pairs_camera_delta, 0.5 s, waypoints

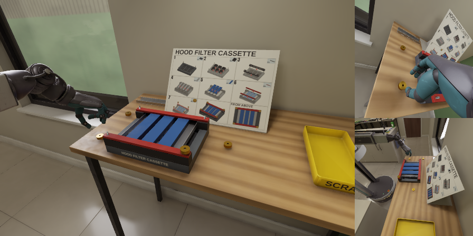R -299 16 707, 6 85 52, 76 -38 53, 36, tips 15 22 122, 24 73 123, 7 73 123, -9 31 77, -19 32 69. Base. Camera 425, -6 -86 -50

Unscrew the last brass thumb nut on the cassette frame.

position x=+68 y=-15 z=-55 rotation rx=+1.7 ry=+27.5 rz=+16.3 grip=+1 thumb thumb_x=+0 thumb_y=+0 thumb_z=+0 index index_x=+0 index_y=+0 index_z=+0 middle middle_x=+0 middle_y=+0 middle_z=+0 ring ring_x=+0 ring_y=+0 ring_z=-1 little little_x=+0 little_y=+0 little_z=+1 | base forward=+0 left=+0 turn_left=+0.0
